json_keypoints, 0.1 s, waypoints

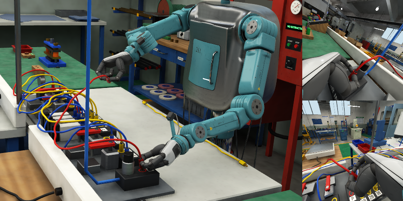R 599 89 234, 43 52 -74, 77 -64 0, 2, tips 18 34 106, 19 58 107, 6 45 63. L 641 451 72, 87 -32 -38, -35 -94 -1, 3, tips 18 -34 107, 19 -58 107, 6 -45 63. Base. Camera 1218 1559 633, -46 -84 -28, -88 46 6
{"right": {"points": [548.2, 26.9, 322.9, 590.9, 96.0, 233.9, 607.7, 82.1, 233.8], "thumb": [17.6, 34.4, 106.3], "index": [18.5, 57.6, 106.6], "middle": [6.3, 44.9, 62.9]}, "left": {"points": [537.3, 488.5, 118.3, 637.5, 439.8, 72.4, 645.4, 461.3, 72.6], "thumb": [18.2, -33.6, 106.6], "index": [18.6, -57.8, 107.1], "middle": [6.1, -45.2, 62.7]}, "base": [0.0, 0.0, 0.000]}

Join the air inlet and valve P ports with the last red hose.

{"right": {"points": [548.7, 26.9, 323.4, 592.2, 95.4, 234.4, 607.6, 82.7, 234.3], "thumb": [18.8, 43.6, 101.8], "index": [20.4, 50.0, 102.7], "middle": [6.3, 45.0, 63.5]}, "left": {"points": [532.9, 490.4, 116.9, 633.1, 442.8, 70.2, 640.4, 462.5, 70.4], "thumb": [18.1, -37.7, 104.5], "index": [19.7, -54.5, 105.8], "middle": [6.1, -44.4, 64.1]}, "base": [-0.1, 0.2, 0.000]}
